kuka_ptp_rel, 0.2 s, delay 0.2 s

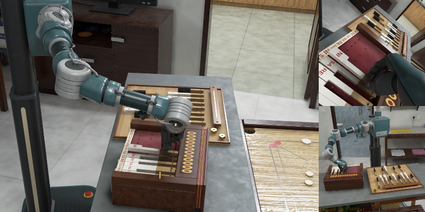R joints 62 79 -73 64 124 -88 -101, 418 -501 128, -9 -2 -100, 13 99 -3, 7, tips 15 38 126, 21 61 126, 3 59 125, -10 41 66, -21 39 60. Torso joints 729. Base. Camera 229 -1686 960, 12 86 -49, 99 -12 2

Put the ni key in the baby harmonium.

PTP_REL {A1 -1.12, A2 1.76, A3 0.11, A4 2.63, A5 0.69, A6 3.32, A7 -1.26}
GRIP(0.0)
